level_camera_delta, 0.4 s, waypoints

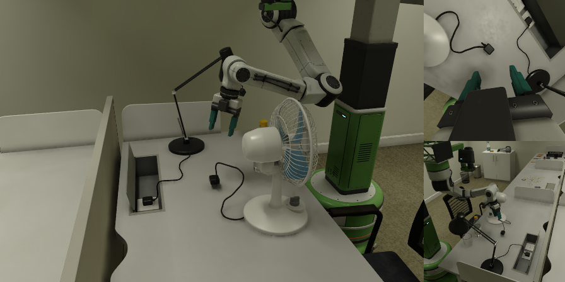R 26 499 1167, -21 98 -5, -89 -17 42, 66. Camera 1473, -1 42 91, 100 2 0

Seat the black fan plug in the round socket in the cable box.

R478581488493444486500
